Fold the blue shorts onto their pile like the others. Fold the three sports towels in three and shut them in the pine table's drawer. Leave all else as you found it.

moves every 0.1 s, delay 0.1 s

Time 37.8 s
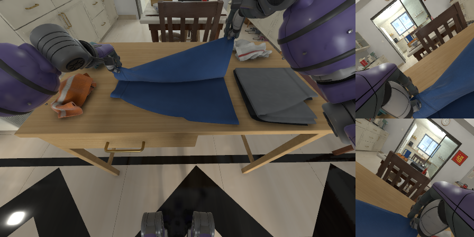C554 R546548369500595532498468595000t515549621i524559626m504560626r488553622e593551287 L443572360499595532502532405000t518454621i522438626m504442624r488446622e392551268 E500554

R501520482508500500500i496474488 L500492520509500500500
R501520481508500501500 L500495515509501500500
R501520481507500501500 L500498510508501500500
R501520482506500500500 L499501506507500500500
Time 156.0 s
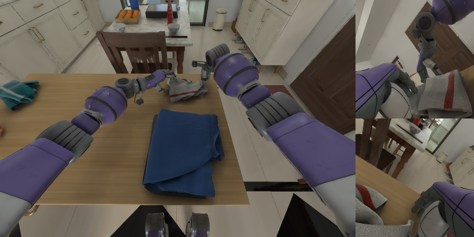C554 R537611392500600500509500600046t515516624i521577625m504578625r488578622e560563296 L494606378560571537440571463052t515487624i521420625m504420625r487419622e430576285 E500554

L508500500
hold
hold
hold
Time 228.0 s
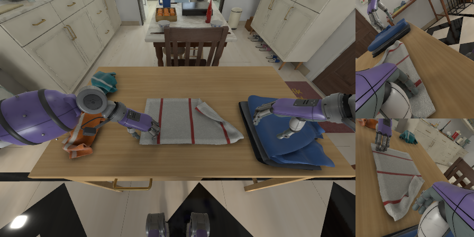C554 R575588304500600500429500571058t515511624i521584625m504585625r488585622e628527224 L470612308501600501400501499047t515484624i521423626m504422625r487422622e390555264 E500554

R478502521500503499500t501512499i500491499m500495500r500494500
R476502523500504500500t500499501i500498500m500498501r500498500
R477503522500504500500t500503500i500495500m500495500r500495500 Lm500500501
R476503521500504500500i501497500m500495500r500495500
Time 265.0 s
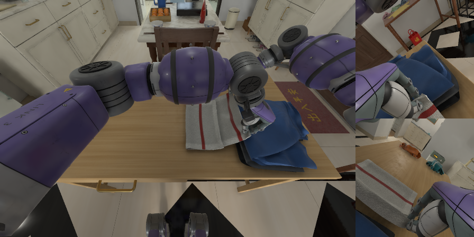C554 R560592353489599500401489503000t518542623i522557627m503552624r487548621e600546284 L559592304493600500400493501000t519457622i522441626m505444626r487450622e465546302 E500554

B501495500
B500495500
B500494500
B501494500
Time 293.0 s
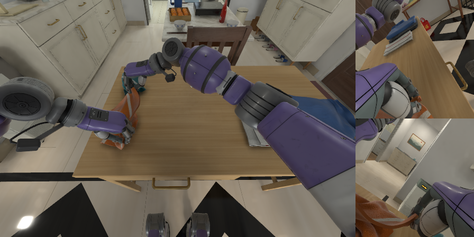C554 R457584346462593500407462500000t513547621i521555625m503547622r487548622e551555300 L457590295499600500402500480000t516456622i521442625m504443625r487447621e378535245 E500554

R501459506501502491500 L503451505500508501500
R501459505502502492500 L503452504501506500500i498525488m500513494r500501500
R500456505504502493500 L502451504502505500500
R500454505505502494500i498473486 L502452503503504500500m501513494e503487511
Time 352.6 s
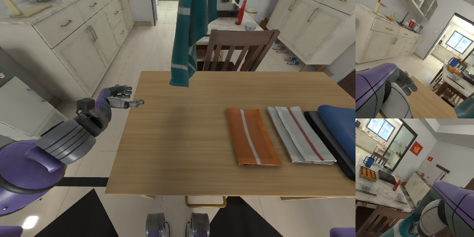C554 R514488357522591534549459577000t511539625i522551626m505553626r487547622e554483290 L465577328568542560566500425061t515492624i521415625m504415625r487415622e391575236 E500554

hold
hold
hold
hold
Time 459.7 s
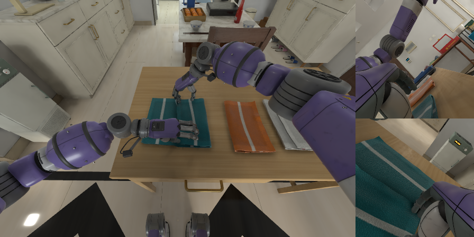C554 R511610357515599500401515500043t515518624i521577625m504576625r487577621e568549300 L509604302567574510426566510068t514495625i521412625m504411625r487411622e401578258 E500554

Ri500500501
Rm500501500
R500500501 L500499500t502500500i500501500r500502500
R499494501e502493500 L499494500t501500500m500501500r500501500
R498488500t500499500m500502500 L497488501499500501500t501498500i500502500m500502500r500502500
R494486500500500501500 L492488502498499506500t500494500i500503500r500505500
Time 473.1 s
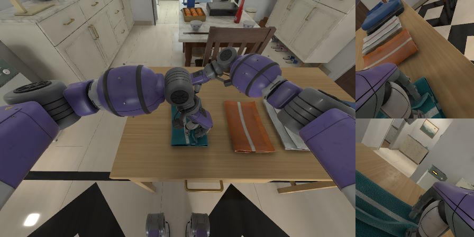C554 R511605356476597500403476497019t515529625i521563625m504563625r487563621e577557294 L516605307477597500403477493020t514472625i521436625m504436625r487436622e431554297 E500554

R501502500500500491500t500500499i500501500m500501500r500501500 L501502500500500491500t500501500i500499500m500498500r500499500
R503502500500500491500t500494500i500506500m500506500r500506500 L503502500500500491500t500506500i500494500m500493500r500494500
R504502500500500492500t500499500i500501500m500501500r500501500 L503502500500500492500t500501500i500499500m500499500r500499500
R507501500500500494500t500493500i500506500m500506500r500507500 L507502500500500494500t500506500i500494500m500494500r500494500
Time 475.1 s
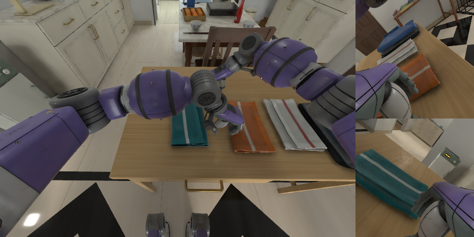C554 R539601356500600500400500497046t515516625i521577626m504577626r487578621e587548292 L544601308500600500400500494046t515484625i521423625m504422626r487422622e446559298 E500554

hold
R501499500500501500500 L499500501
R504497497500504500500 L492496501500496500500
R509493493500508500500 L483492503500492500500t500499500i500501500m500501500r500501500
R515488488500513500500 L473488504499488500500
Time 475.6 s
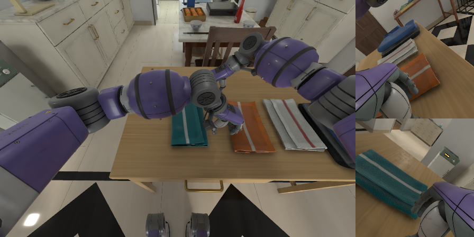C554 R539601356500600500400500498046t515516625i521577626m504577626r487578621e589548292 L544601308500600500400500493046t515484625i521423625m504422626r487422622e445559298 E500554

R519485486500517500500 L466486505499486500500
R520486485500519500500 L464485506500484500500
R519487484500519501500 L465487506500484501500i500501500m500501500
R519490483500519501500 L466490506500483500500t500499500e470493492
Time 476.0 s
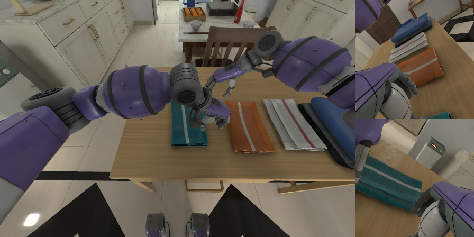C554 R546595351501600500402501521046t515516625i521577626m504577626r487578621e601546283 L530595310501600500404501473045t515483625i521423625m504423626r487423622e433558296 E500554

R518492483500519500500 L467493505501483499500t500498500r500501500
R517494484500519500500e524489472 L468495505503483498500t500499500
R517495484501519501500e522489472 L469497505505483498500t500498500i500501500m500501500
R517495484501519502500 L469497505506482497500t500499500r500501500
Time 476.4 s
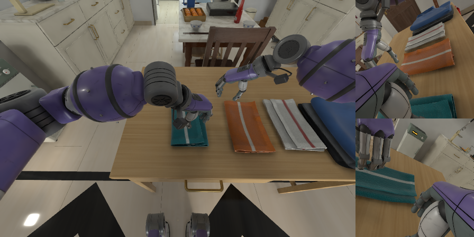C554 R554592344500600501411500546046t515516625i521577626m504577626r487578621e613543271 L517592312502600502413503451043t515482625i521424625m504424626r487423622e421556292 E500554

R516496484501518501500 L471497504505483497500
R516496484501519501500 L471497505505482497500i500501500
R516497483501519501500 L472497505505482497500m500501500r500501500
R516497483501518501500 L472498505505483497500
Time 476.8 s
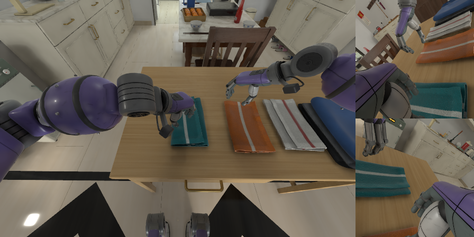C554 R560590338499600503427497568046t515516625i521577626m504577626r487578621e620540259 L505591315505599511428511431041t515481625i521425625m504425626r487424622e411558285 E500554

R515497483501518501500 L472498505506483497500t500498500r500501500
R515497484501519501500 L473498505506482497500t500499500i500501500m500501500
R515498484501519501500 L474499504505482497500t500498500r500501500
R515498483501519501500 L474499505505482497500t500499500e489502487
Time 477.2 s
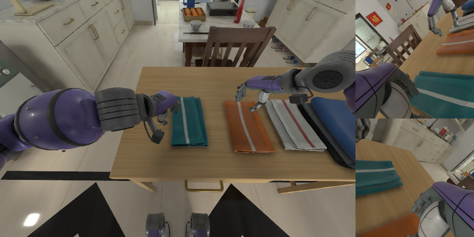C554 R567589331499600505447495585046t515516625i521577626m504577626r487578621e625536249 L494590317506598520448520417039t515480625i521426625m504426625r487425622e404560278 E500554

R514498483501519501500 L475499505506482497500t500498500r500501500e490502488
R513498483501519501500 L477499505506482497500t500499500i500501500m500501500
R513499483501519501500 L477500505505482497500r500501500
R513499483501519501500 L479500505505482497500i500501500
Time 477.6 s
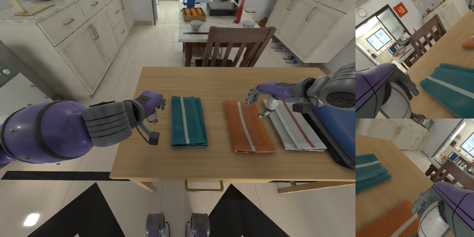C554 R573588324499600507471493596046t515516625i521577626m504577626r487578621e627533239 L483589319504596529472529408037t515479625i521427625m504427625r487426622e399562272 E500554

R512499484501518501500 L480501504505483497500
R509499487501515501500 L484501504505486498500
R506500491500511500500 L489501503503490499500
R503500496 L495500502502495499500
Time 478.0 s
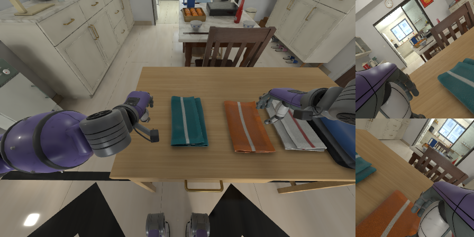C554 R577587318499600509496491599046t515516625i521577626m504577626r487578621e628530233 L475589321501593536495536407036t515479625i521428625m504427625r487427622e399565269 E500554

R501500499500502500500
L500500500500500500500
hold
hold
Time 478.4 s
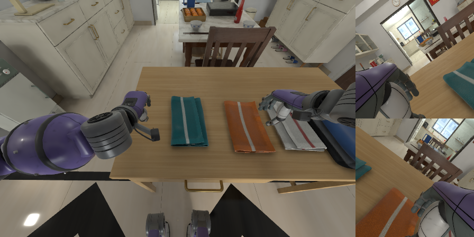C554 R578587317500600509501491600046t515516625i521577626m504577626r487578621e628529232 L474589322500593537500537407036t515479625i521428625m504427625r487427622e399566269 E500554

hold
B496497500
B489492500
B479486500
B471480500
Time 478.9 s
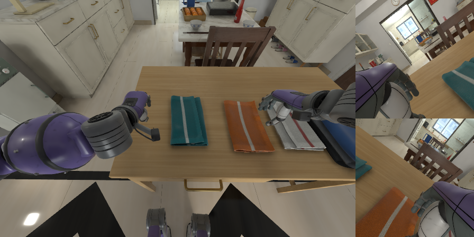C555 R578588316500600509501491600046t515516625i521577626m504577626r487578621e629529231 L474589322500593537499537407036t515479625i521428625m504427625r487427622e400566268 E500554

B464475500
B457470499
B452467499
B448465499
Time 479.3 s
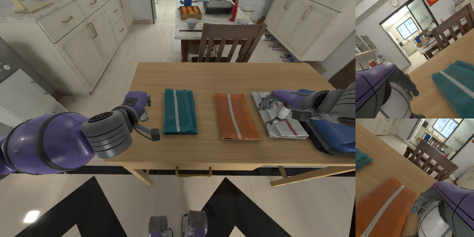C555 R578588316500600509501491600046t515516625i521577626m504577626r487578621e628529232 L474589322500593537499537407036t515479625i521428625m504427625r487427622e399566268 E500554

B446463500
B445462500
B445462500
B446462499
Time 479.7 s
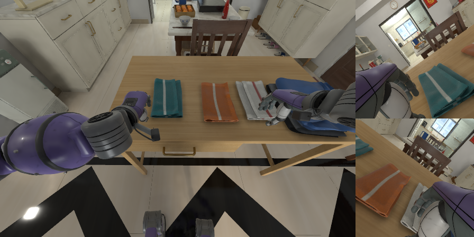C554 R578587317500600509501491600046t515516625i521577626m504577626r487578621e628529232 L474589322500593537499537407036t515479625i521428625m504427625r487427622e399566269 E500554

B449464499
B454468499
B458472500
B466477500
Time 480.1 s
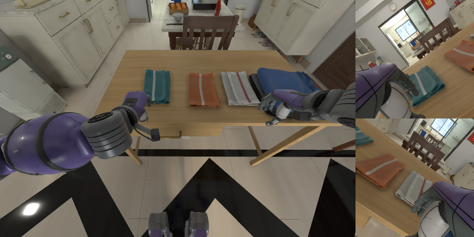C554 R578588317500600509501491600046t515516625i521577626m504577626r487578621e628529232 L474589322500593537499537407036t515479625i521428625m504427625r487427622e399566269 E500554

B473482500
B482487500
B490493500
hold
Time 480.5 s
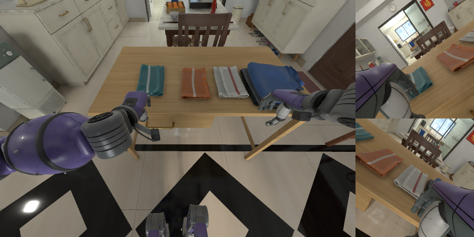C554 R578587317500600509501491600046t515516625i521577626m504577626r487578621e628530233 L474589322500593537499537407036t515479625i521428625m504427625r487427622e399566269 E500554

hold
hold
hold
hold
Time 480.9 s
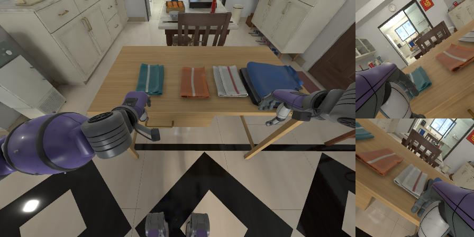C554 R578588317500600509501491600046t515516625i521577626m504577626r487578621e628529232 L474589322500593537499537407036t515479625i521428625m504427625r487427622e399566269 E500554

hold
hold
L501509500502500500500
L502519500505500500500
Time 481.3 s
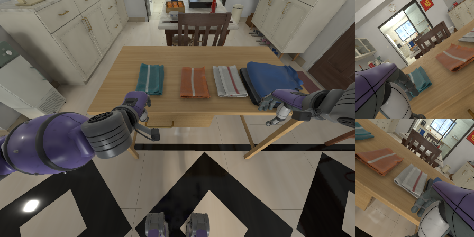C554 R578587317500600509501491600046t515516625i521577626m504577626r487578621e628529232 L474589322500593537499537407036t515479625i521428625m504427625r487427622e399566269 E500554

L503531501508500500500
L505537502509500500500
L505540503510500500500e506519487
L506541504511500500500e508518489
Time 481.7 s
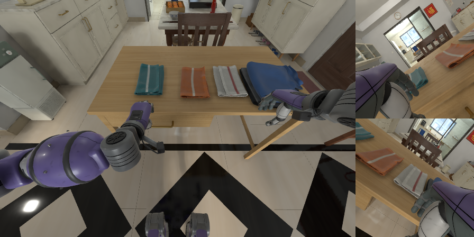C554 R578587317500600509501491600046t515516625i521577626m504577626r487578621e628529232 L475602323500588547499547412036t515479625i521428625m504427625r487427622e400572264 E500554

L506542505511500500500e510518490
L506540506510500499500
L506540507509500500500
L507538509509500500500
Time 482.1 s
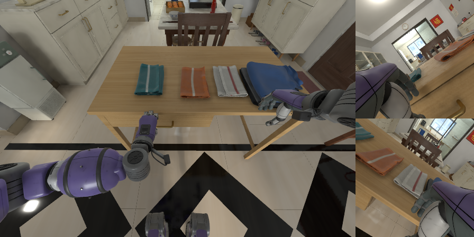C554 R578588317500600509501491600046t515516625i521577626m504577626r487578621e628529232 L478618326500580559500559420036t515479625i521428625m504427625r487427622e404580260 E500554

L506530508507500500500
L504521506505500500500e511508501
L502511503
L500503502
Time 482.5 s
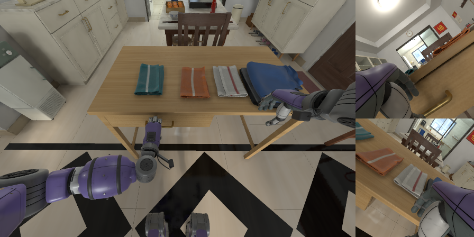C554 R578588317500600509501491600046t515516625i521577626m504577626r487578621e628530232 L480630329500575567499567425036t515479625i521428625m504427625r487427622e410586258 E500554

hold
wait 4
L500499501
hold
hold
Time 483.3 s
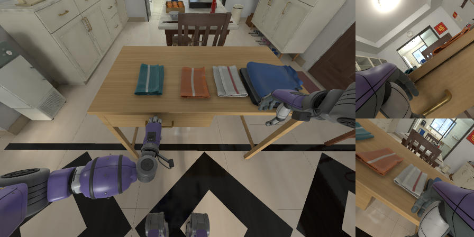C554 R578588317500600509501491600046t515516625i521577626m504577626r487578621e628530232 L480630329500575567500567425036t515479625i521428625m504427625r487427622e411586258 E500554

hold
L499502502t500499500i500501500m500501500r500501500
L499505504t500498500i500502500m500502500r500502500
L499508507501500499500t500494499i500503500
L499509509t500498500i500502500m500502500r500502500
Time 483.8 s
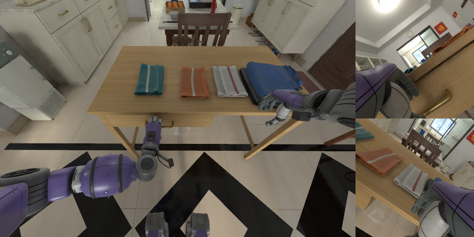C554 R578588317500600509501491600046t515516625i521577626m504577626r487578621e628530232 L479631330500575567500567425035t515478625i521428625m504428625r487428622e411586259 E500554

L499510509
L500510510t500501500r500502500
L500510510m500501500r500501500
L500509509
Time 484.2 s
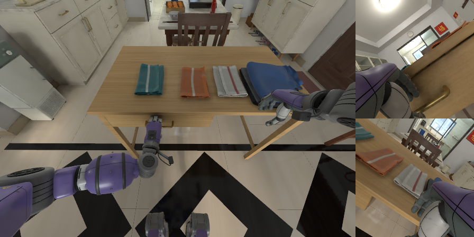C554 R578588317500600509501491600046t515516625i521577626m504577626r487578621e628530232 L479635334501574567500567426031t515476625i521430625m504430625r487430622e413587259 E500554

L500508507
L500506505
hold
L500502502
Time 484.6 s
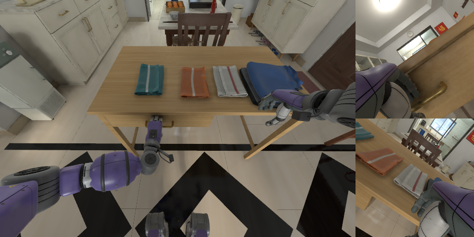C554 R578588317500600509501491600046t515516625i521577626m504577626r487578621e628530232 L479638337501574568500568426029t515476624i521430625m504433625r487430622e415588260 E500554

Lm500496501
hold
Lt500497500i500503500m500500501r500503500
Lt500495500i500505500m500503501r500505500
Lt500495500i500505500r500505500
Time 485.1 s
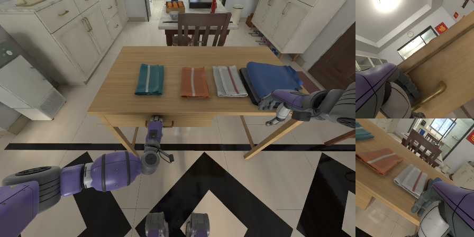C554 R578588317500600509501491600046t515516625i521577626m504577626r487578621e628530232 L479638337500574568500568426027t515475624i521432625m504434625r487432622e415588260 E500554

Lt500495500i500505500m500504500r500505500
Lt500496500i500505500m500505500r500505500
Lt500496500i500505500m500505500r500505500
Lt500496500i500505500m500505500r500505500
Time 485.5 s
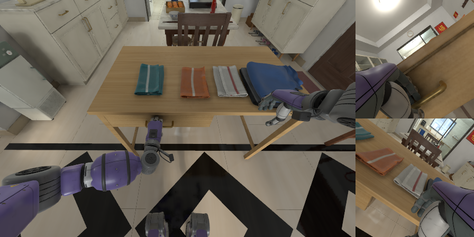C554 R578588317500600509501491600046t515516625i521577626m504577626r487578621e628530232 L479638337500574567500567426016t515469624i521437625m504439625r487437622e415588260 E500554

L500500500t500495500i500505500m500505500r500505500
Lt499500500i500505500m500505500r500505500
Lt500501500i500506500m500505500r500506500
Li500506500m500505500r500506500
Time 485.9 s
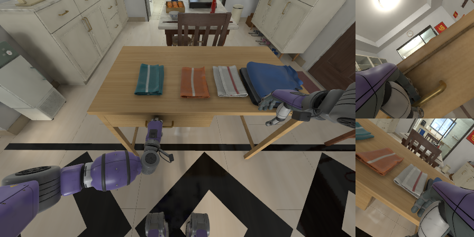C554 R578588317500600509501491600046t515516625i521577626m504577626r487578621e628530232 L479638337500574567500567426007t515467625i521444626m504446625r487444622e415588260 E500554

Lt500493498i500503499m500501499r500506500
Lt502479493i499508495m501503497
Lt504465484i499515491m501507495
Lt506458476i498519488m501510494r501506497
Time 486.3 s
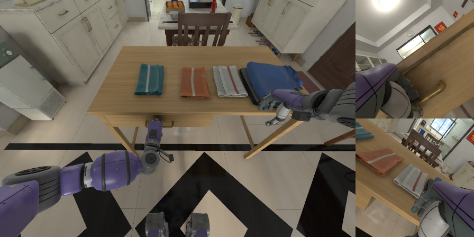C554 R578588317500600509501491600046t515516625i521577626m504577626r487578621e628529232 L479639337500574567500567426000t515464624i520450623m504450624r487450622e415588260 E500554

Lt505462478i500518490m500508496
Li501518490
L500495500i499517491
L500495496
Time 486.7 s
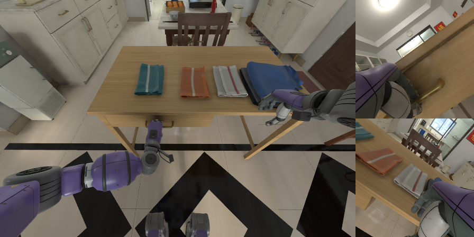C554 R578588317500600509501491600046t515516625i521577626m504577626r487578621e628529232 L479639337500574567500567426000t515460622i521452623m504453622r487451621e415588260 E500554

L500495490
L501495483
L501496475501500500500
L501497470503500500500
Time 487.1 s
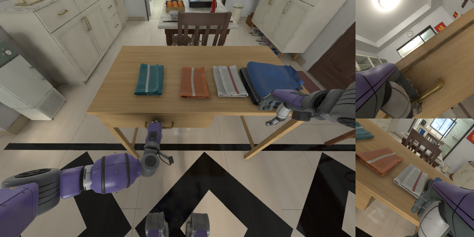C555 R578588316500600509501491600046t515516625i521577626m504577626r487578621e628529231 L479639334500574567500567426000t516459622i521450623m504452623r487450622e415589258 E500554

L501498469503499500500
L501498470t505463478i498521489m501508495r502507497
L501498470
L501499470500500500500
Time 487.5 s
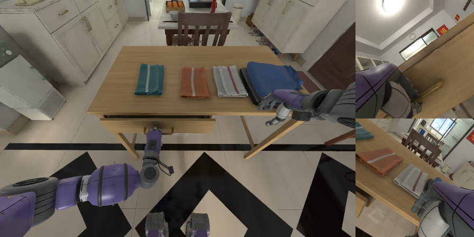C555 R578588317500600509501491600046t515516625i521577626m504577626r487578621e628529232 L479640325500571570501570429000t515458622i521450624m502452623r487449622e414590254 E500554

L501499469
L501499469
L501499469
L501500469
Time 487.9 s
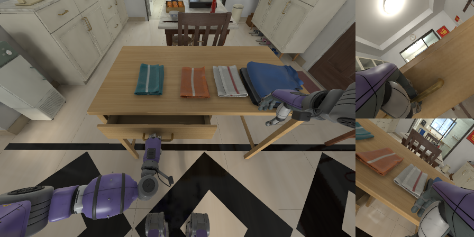C555 R578588317500600509501491600046t515516625i521577626m504577626r487578621e628529232 L479640316500571570500570429000t515457622i520449624m502452623r487449623e412591249 E500554

L501500470
L501500469
L501500469
L501501469
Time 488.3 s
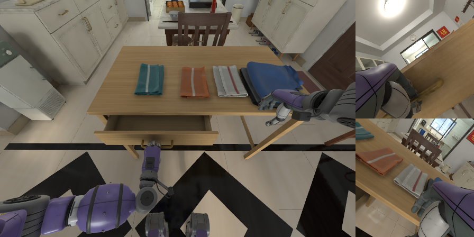C555 R578588317500600509501491600046t515516625i521577626m504577626r487578621e628529232 L479640307500571571500571429000t515457622i520449624m502452623r487449623e411592244 E500554

L501501469
L501501469
L501501469
L501501473
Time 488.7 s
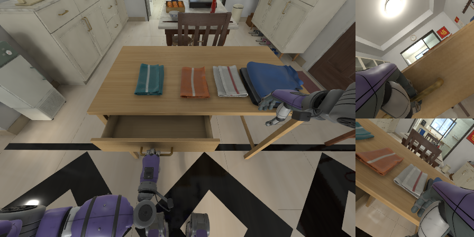C554 R578588317500600509501491600046t515516625i521577626m504577626r487578621e628529232 L479640299500571571501571429000t515456621i520448625m502452623r487449623e411593239 E500554

L501501479
L501501485
hold
hold
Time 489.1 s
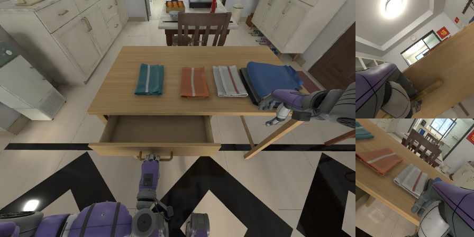C554 R578588317500600509501491600046t515516625i521577626m504577626r487578621e628529232 L479640294500571571501571429000t515456621i520448625m502452623r487449623e410593237 E500554

hold
L501501487
L501501483
L501501477
L501501474
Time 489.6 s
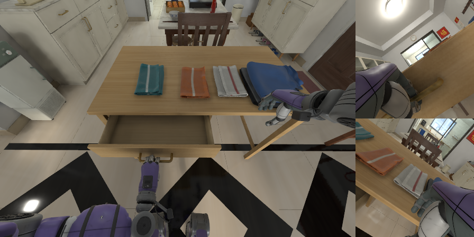C554 R578588317500600509501491600046t515516625i521577626m504577626r487578621e628529232 L479640293500571571501571429000t515456621i520448625m502452623r487449623e410593236 E500554

L501501472
L501501472
L501500473e500501491
L501500473
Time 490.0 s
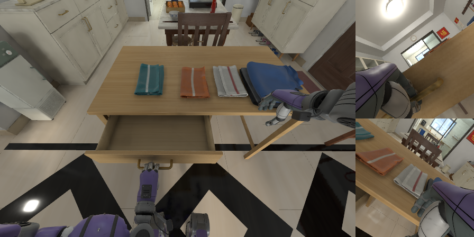C554 R578588317500600509501491600046t515516625i521577626m504577626r487578621e628529232 L479640285500571571501571429000t515456621i520448625m502452623r487449623e410594232 E500554

L501500477
L501500481
L501500486
hold
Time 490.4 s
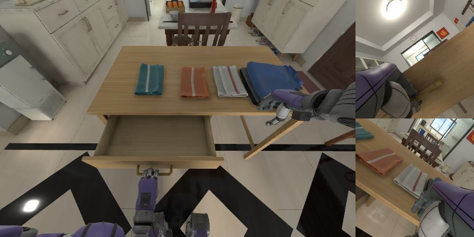C554 R578588317500600509501491600046t515516625i521577626m504577626r487578621e628529232 L479640279500571571501571429000t515456621i520448625m502452623r487449623e410594230 E500554

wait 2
L501500490
L501500488
L501500486
L501500485
